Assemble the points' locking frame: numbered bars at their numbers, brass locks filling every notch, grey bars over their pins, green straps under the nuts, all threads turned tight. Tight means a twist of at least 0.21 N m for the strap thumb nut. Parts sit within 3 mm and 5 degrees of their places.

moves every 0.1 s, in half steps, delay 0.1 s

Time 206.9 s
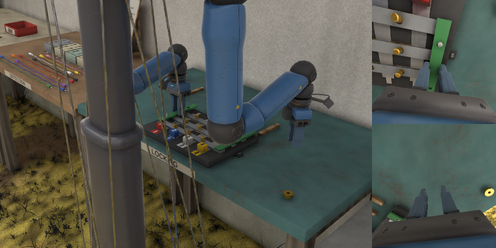C527 R587675564500600500511500401031e527635515 L494686643501600500432500573024e443634582

L500504500
hold
hold
hold
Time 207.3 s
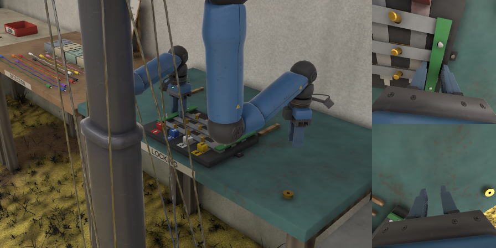C527 R587675564500600500511500401031e527635515 L494687643500600500432500573032e443634582

hold
hold
L502486501
L500470500
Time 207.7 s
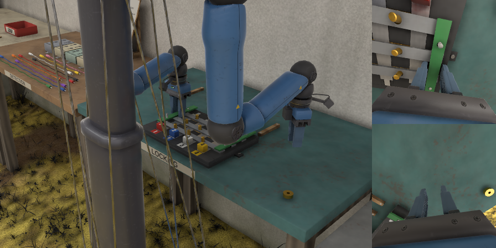C527 R587675564500600500511500401031e527635515 L494687643500600500432500573032e443634582

L500458500
L500454500
L500468500
L500486500
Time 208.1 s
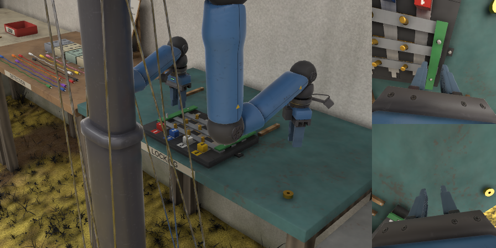C527 R587675564500600500511500401031e527635515 L494678643500600500432500573032e443634583

hold
hold
hold
B496500500
B484503500
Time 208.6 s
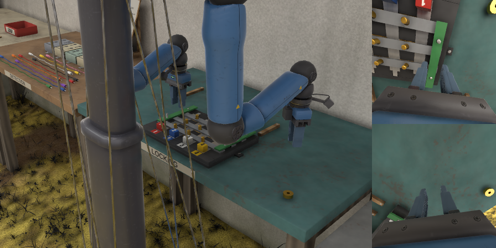C527 R587675564500600500511500401031e527635515 L494677643500600500432500573032e444634583

B469506501
L492496494 B456508501
B450509501
B451509501
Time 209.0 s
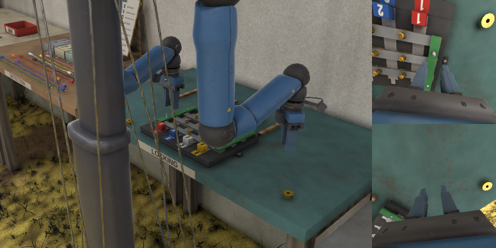C527 R578676558499600499511499401031e517635509 L485677637499600500432500573032e433634577

B460508501
B474505501
hold
hold
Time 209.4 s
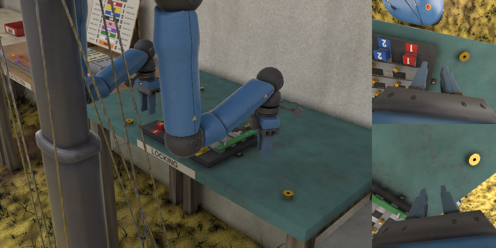C527 R559674547501600500512500401031e501635499 L466676625501600501431500573032e417634566

hold
hold
hold
hold
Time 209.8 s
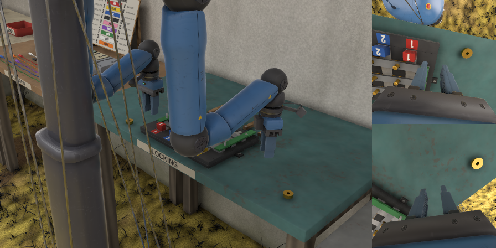C527 R563676549499600499512500401031e502635499 L470677628500600500431500573032e418634567

hold
hold
hold
hold
